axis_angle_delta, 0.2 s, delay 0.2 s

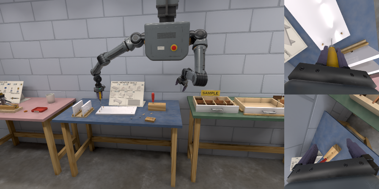R 313 -129 263, 50 22 -84, -55 -66 -50, 94. L 202 719 161, 1 0 -100, -80 60 -1, 27. Base. Camera -1364 -53 748, 93 18 -32, 18 -98 -4

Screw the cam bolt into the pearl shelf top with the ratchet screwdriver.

right position: 0.0 -0.2 0.0; rotation: -0.91 0.41 -0.04 0.1
left position: -0.3 -0.1 -0.7; rotation: 0.00 0.01 -1.00 43.3; gripper: 0.0
base: 0.0 0.0 0.0
